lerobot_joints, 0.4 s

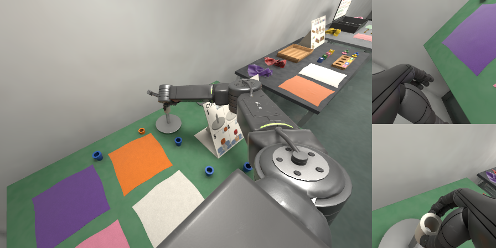R joints 70 50 -87 82 -143 68 -65, 636 -353 1008, 28 15 -95, 47 -88 0, 30, tips 12 17 104, 20 59 105, 6 60 105, -9 36 47, -18 35 43. L joints 43 98 -86 118 27 -22 65, 369 432 960, 0 0 -100, -100 0 0, 81, tips 13 10 103, 18 -89 104, 3 -90 105, -11 -90 102, -24 -88 86. Torso joints 860. Base. Head -40 48. Camera 114 -50 1528, 51 -43 -74, -64 -77 0
{"right_j1.pos": 70.4, "right_j2.pos": 50.2, "right_j3.pos": -87.2, "right_j4.pos": 81.9, "right_j5.pos": -143.0, "right_j6.pos": 67.9, "right_j7.pos": -65.3, "right_grip.pos": 37, "right_thumb_x.pos": 11.8, "right_thumb_y.pos": 16.7, "right_thumb_z.pos": 104.3, "right_index_x.pos": 19.7, "right_index_y.pos": 58.9, "right_index_z.pos": 105.1, "right_middle_x.pos": 5.9, "right_middle_y.pos": 60.0, "right_middle_z.pos": 105.4, "right_ring_x.pos": -8.7, "right_ring_y.pos": 36.1, "right_ring_z.pos": 46.9, "right_little_x.pos": -18.4, "right_little_y.pos": 34.8, "right_little_z.pos": 42.6, "left_j1.pos": 42.9, "left_j2.pos": 97.9, "left_j3.pos": -85.7, "left_j4.pos": 118.1, "left_j5.pos": 27.5, "left_j6.pos": -22.4, "left_j7.pos": 65.0, "left_grip.pos": 100, "left_thumb_x.pos": 12.6, "left_thumb_y.pos": 10.3, "left_thumb_z.pos": 103.3, "left_index_x.pos": 17.7, "left_index_y.pos": -89.0, "left_index_z.pos": 104.3, "left_middle_x.pos": 3.4, "left_middle_y.pos": -89.5, "left_middle_z.pos": 105.2, "left_ring_x.pos": -10.6, "left_ring_y.pos": -90.1, "left_ring_z.pos": 102.1, "left_little_x.pos": -23.7, "left_little_y.pos": -87.9, "left_little_z.pos": 85.7, "t1.pos": 859.7, "forward.pos": 0.0, "left.pos": 0.0, "turn_left.pos": 0.0, "pan.pos": -39.9, "tilt.pos": 48.1}

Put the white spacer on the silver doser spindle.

{"right_j1.pos": 70.3, "right_j2.pos": 49.2, "right_j3.pos": -87.2, "right_j4.pos": 79.6, "right_j5.pos": -143.0, "right_j6.pos": 66.8, "right_j7.pos": -65.9, "right_grip.pos": 19, "right_thumb_x.pos": 14.7, "right_thumb_y.pos": 43.7, "right_thumb_z.pos": 96.3, "right_index_x.pos": 18.2, "right_index_y.pos": 45.6, "right_index_z.pos": 101.5, "right_middle_x.pos": 5.5, "right_middle_y.pos": 46.4, "right_middle_z.pos": 100.5, "right_ring_x.pos": -9.0, "right_ring_y.pos": 35.5, "right_ring_z.pos": 46.7, "right_little_x.pos": -18.0, "right_little_y.pos": 34.9, "right_little_z.pos": 43.0, "left_j1.pos": 42.9, "left_j2.pos": 97.9, "left_j3.pos": -85.7, "left_j4.pos": 118.1, "left_j5.pos": 27.5, "left_j6.pos": -22.3, "left_j7.pos": 65.0, "left_grip.pos": 100, "left_thumb_x.pos": 12.6, "left_thumb_y.pos": 10.3, "left_thumb_z.pos": 103.3, "left_index_x.pos": 17.7, "left_index_y.pos": -89.0, "left_index_z.pos": 104.3, "left_middle_x.pos": 3.4, "left_middle_y.pos": -89.5, "left_middle_z.pos": 105.2, "left_ring_x.pos": -10.6, "left_ring_y.pos": -90.1, "left_ring_z.pos": 102.1, "left_little_x.pos": -23.7, "left_little_y.pos": -87.9, "left_little_z.pos": 85.7, "t1.pos": 859.7, "forward.pos": -0.1, "left.pos": -0.1, "turn_left.pos": 0.0, "pan.pos": -39.9, "tilt.pos": 48.0}
